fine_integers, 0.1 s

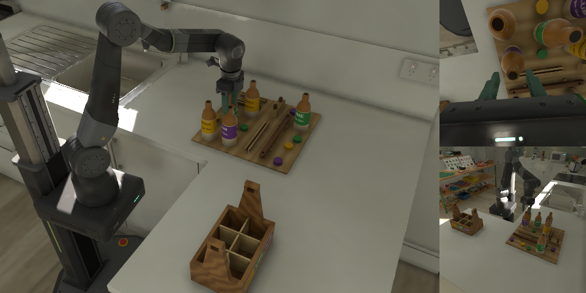R 397 392 1084, 0 0 -100, 18 98 0, 48. Camera 827 -724 1924, -29 70 -65, 92 39 0
39721,39194,108446,2843,31286,-22,4771

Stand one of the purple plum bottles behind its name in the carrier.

39722,39269,106800,2843,31281,-7,4771
